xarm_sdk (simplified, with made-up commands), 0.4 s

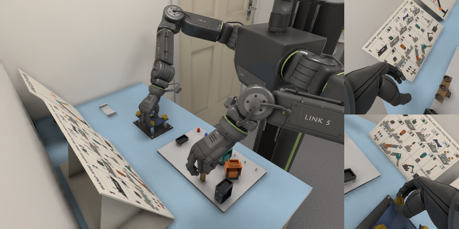R 537 -14 51, 0 0 -100, 84 54 -1, 16, tips 12 26 103, 20 53 105, 6 56 105, -8 34 54, -18 33 49. L 473 339 149, 0 0 -100, -100 0 0, 32, tips 13 -17 105, 20 -62 105, 5 -62 105, -9 -34 56, -18 -33 50. Base. Camera 634 656 557, -21 -79 -57, -96 29 -4
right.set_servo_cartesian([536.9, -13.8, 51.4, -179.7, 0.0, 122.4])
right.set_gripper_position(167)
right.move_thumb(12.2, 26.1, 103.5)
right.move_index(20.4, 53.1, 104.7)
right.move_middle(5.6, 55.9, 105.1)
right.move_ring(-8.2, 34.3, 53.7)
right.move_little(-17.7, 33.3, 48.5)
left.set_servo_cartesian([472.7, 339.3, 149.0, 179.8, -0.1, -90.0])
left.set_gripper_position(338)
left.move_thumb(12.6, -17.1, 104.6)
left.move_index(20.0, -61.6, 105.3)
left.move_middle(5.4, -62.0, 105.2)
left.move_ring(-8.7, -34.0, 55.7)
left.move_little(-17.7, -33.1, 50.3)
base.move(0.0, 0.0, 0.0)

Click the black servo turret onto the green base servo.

right.set_servo_cartesian([535.4, -15.4, 51.8, -180.0, 0.2, 100.6])
right.set_gripper_position(0)
right.move_thumb(18.8, 62.8, 82.8)
right.move_index(16.9, 31.8, 95.7)
right.move_middle(4.4, 33.3, 93.1)
right.move_ring(-8.1, 34.2, 51.0)
right.move_little(-17.7, 33.3, 46.2)
left.set_servo_cartesian([472.7, 338.9, 149.3, 179.8, 0.0, -90.0])
left.set_gripper_position(341)
left.move_thumb(12.7, -17.3, 104.6)
left.move_index(20.1, -61.4, 105.3)
left.move_middle(5.5, -62.1, 105.2)
left.move_ring(-8.7, -34.0, 55.6)
left.move_little(-17.4, -33.1, 50.4)
base.move(0.0, 0.1, 0.0)
